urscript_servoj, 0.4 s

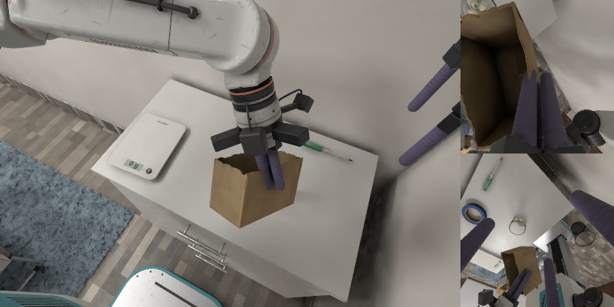R joints 159 36 25 78 101 115 155, 597 -387 370, 0 0 -100, 0 -100 0, 116. L joints 127 10 74 88 -7 -78 69, 466 -191 278, -25 -43 -87, -24 -84 49, 9. Torso joints 613. Camera 267 -204 682, 46 23 -86, 45 -89 0
servoj([2.7690, 0.6309, 0.4427, 1.3619, 1.7677, 1.9995, 2.6985]) # right
rq_move(0) # right
servoj([2.2183, 0.1791, 1.3003, 1.5384, -0.1222, -1.3613, 1.2086]) # left
rq_move(236) # left
set_torso([0.613])

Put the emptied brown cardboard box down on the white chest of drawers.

servoj([2.7673, 0.6308, 0.4425, 1.3595, 1.7677, 1.9994, 2.6967]) # right
servoj([2.3664, 0.3106, 1.2023, 1.8515, -0.5471, -1.1989, 1.1338]) # left
rq_move(254) # left
